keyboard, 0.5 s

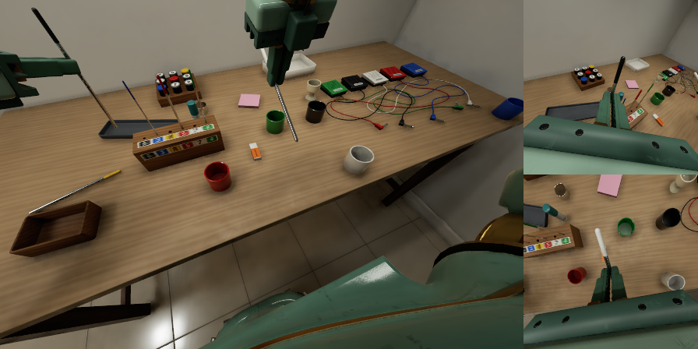R 26 162 336, -11 96 24, 92 1 40, 6. L -325 134 312, 30 35 89, 94 3 -33, 4. Base. Camera 1190, 0 82 57, 100 0 0

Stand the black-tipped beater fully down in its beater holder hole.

R> x5 L> d15 f36 w7 i2 q1 l2 x4
